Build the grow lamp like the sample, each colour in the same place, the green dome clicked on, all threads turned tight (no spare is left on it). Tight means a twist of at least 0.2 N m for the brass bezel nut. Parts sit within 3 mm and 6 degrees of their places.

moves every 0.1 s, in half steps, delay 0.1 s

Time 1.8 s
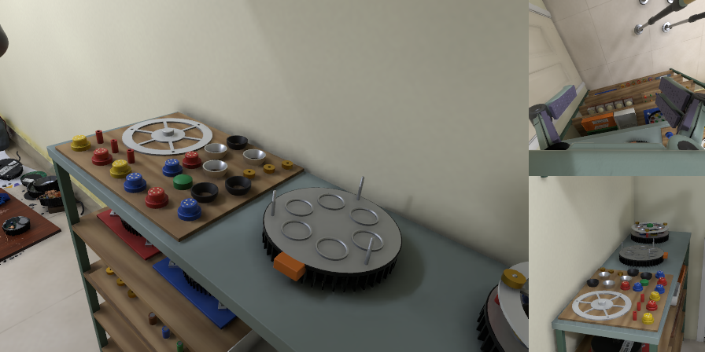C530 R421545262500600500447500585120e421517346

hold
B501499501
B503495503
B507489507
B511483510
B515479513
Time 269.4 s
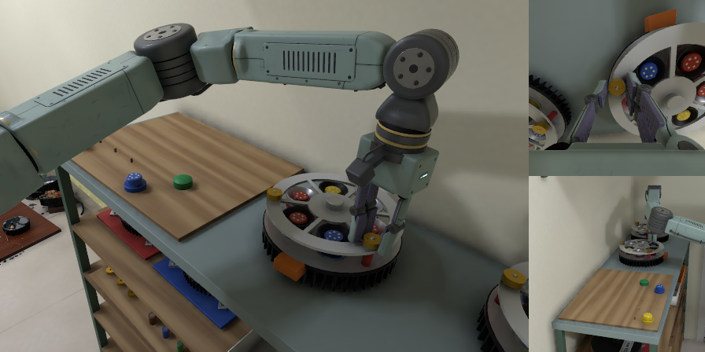C530 R546584355500600500430500571030e466536396

R499500502500398500500
R500500502500404500500
R500500500500438500500
hold
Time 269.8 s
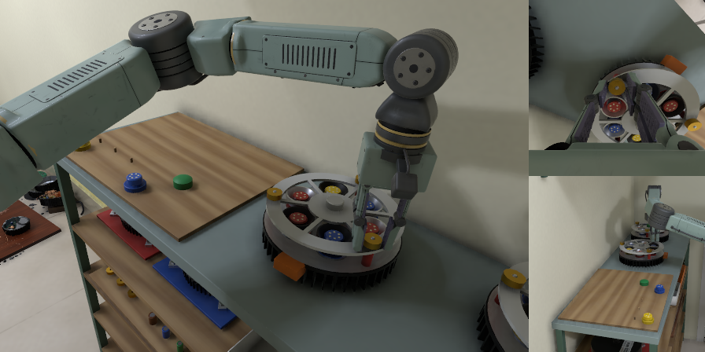C530 R546584355500600500400500500031e465532395

hold
hold
R500500500500532500487
R500500500500566500500
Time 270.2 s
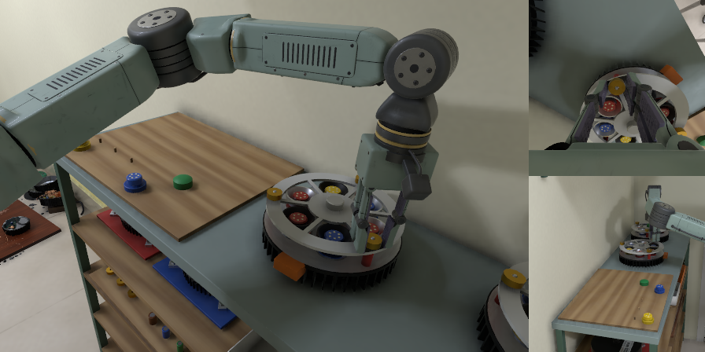C530 R546584355500600500400500496031e465532395

R500500500500580500500
R500500500500582500500
R500500500500582500500
R498500500500576500500
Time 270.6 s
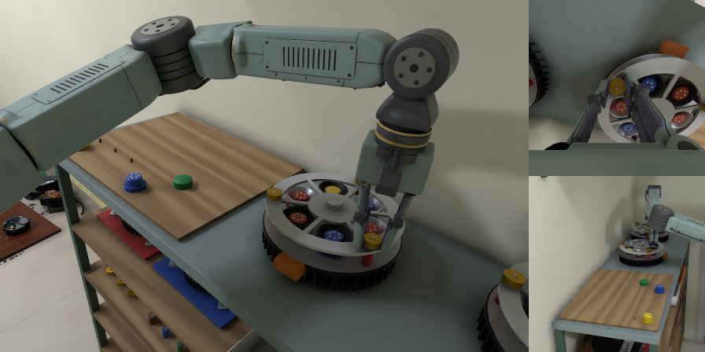C530 R546584355500600500412500547024e466535396

R498500500500548500500
R498500500500518500490
hold
hold
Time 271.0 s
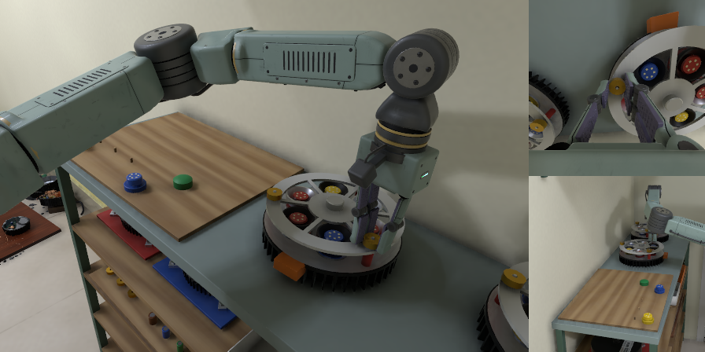C530 R546584355500600500434500575024e467537396

hold
hold
R498500500500522502500
R498500500500546502500
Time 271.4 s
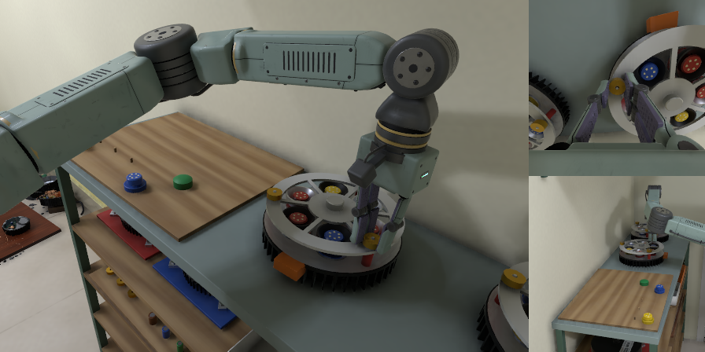C530 R546584355500600500439500579024e467537396

R498500500500556500500
R498500500500552500500
R498500500500534500500
hold
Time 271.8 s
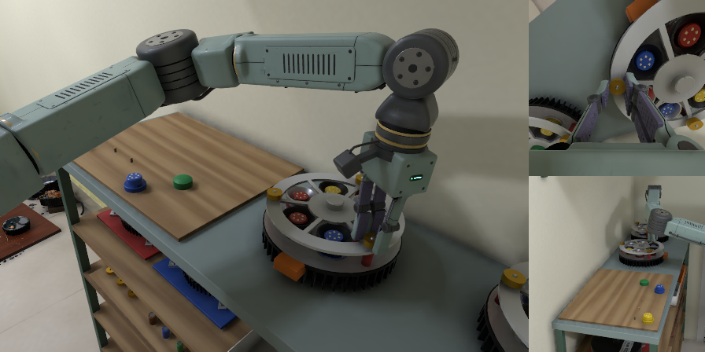C530 R546584355500600500469500595024e467539397

hold
R498500500500524502500
R498500500500542502500
R499500502500532500500
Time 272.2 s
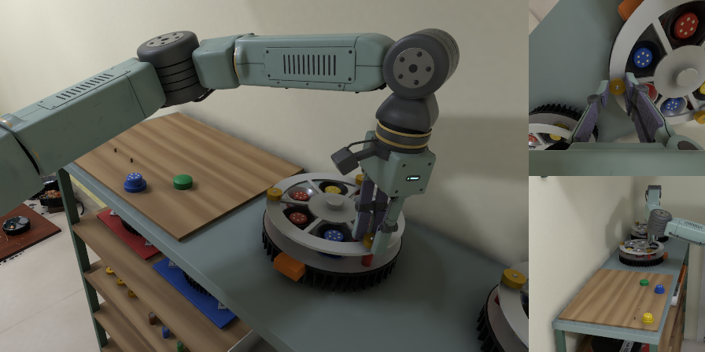C530 R546584355500600500480500598024e467539397

R499500502500514500500
hold
hold
R499500502500502502511
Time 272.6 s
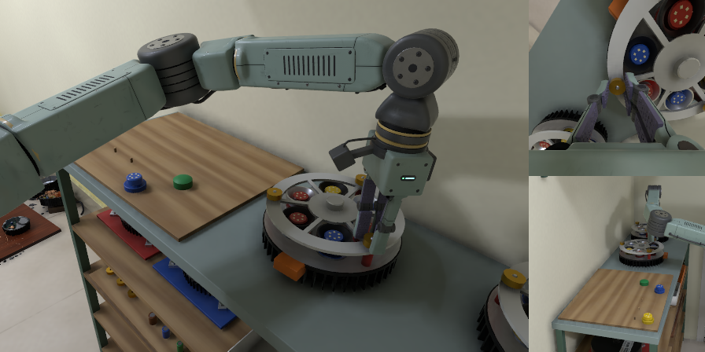C530 R546584355500600500490500599024e467540397

hold
hold
R500500500500500500500
hold
